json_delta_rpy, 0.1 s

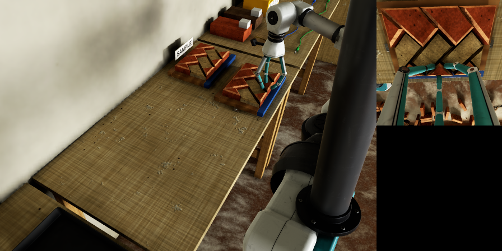R 387 -696 51, -2 -1 -100, -44 -90 2, 29, tips 0 -19 201, 18 11 201, -19 11 201. Base. Camera 50 309 774, 43 -59 -69, -81 -59 0

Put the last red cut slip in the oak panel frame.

{"arm": {"position": {"x": -0.3, "y": -0.1, "z": 1.1}, "grip": 0.17, "thumb": {"thumb_x": 0.0, "thumb_y": -1.0, "thumb_z": -0.2}, "index": {"index_x": 1.0, "index_y": 0.0, "index_z": 0.0}, "middle": {"middle_x": -1.3, "middle_y": 0.3, "middle_z": 0.1}}}
